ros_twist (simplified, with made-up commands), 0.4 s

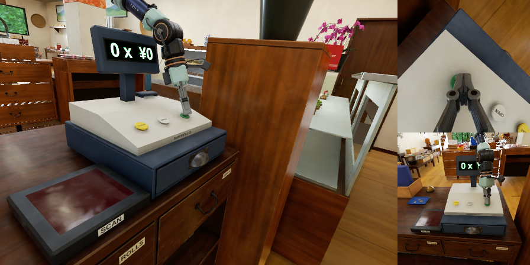R 501 265 950, 31 18 -94, 84 -50 18, 0. Base. Camera 1005 -109 1107, -71 61 -34, 62 78 11

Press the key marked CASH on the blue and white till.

twist: {linear: {x: 0.017, y: -0.029, z: 0.126}, angular: {x: -0.01, y: 0.01, z: -0.06}}
gripper: {position: 0.039}
cmd_vel: {linear: {x: 0.000, y: 0.000}, angular: {z: 0.000}}
